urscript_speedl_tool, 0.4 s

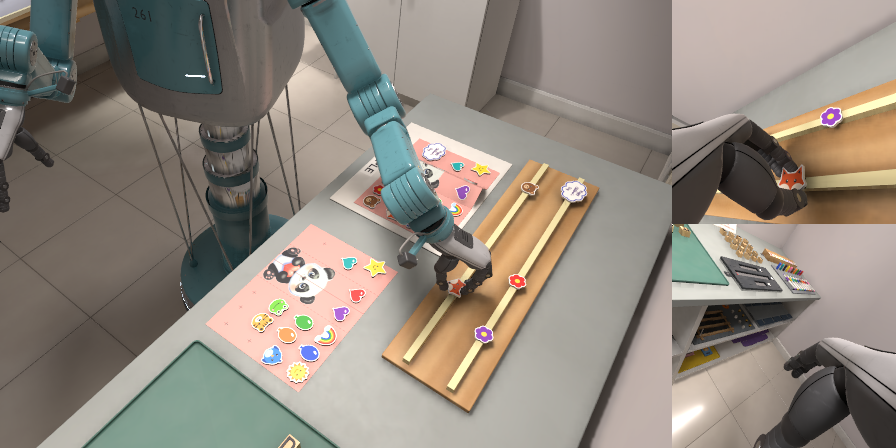R -541 610 666, 0 100 0, -32 0 -95, 96, tips 15 -12 123, 21 106 124, 4 106 125. L 215 738 539, 0 100 0, -100 0 8, 23, tips 14 -23 125, 21 -57 126, 4 -65 126. Base. Camera 781, 0 73 68, 100 0 0

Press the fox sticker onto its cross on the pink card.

speedl(in_tool([0.000, 0.000, 0.000, 0.00, 0.00, 0.00]), a=5) # right
rq_move(0) # right
set_thumb([0.000, 0.000, 0.000]) # right
set_index([0.000, 0.000, 0.000]) # right
set_middle([0.000, 0.000, 0.000]) # right
speedl(in_tool([0.055, 0.167, -0.070, 0.00, 0.00, 0.00]), a=5) # left
rq_move(233) # left
set_thumb([0.000, 0.000, 0.000]) # left
set_index([0.000, 0.000, 0.000]) # left
set_middle([0.000, 0.000, 0.000]) # left
set_base([0.000, 0.000, 0.000])
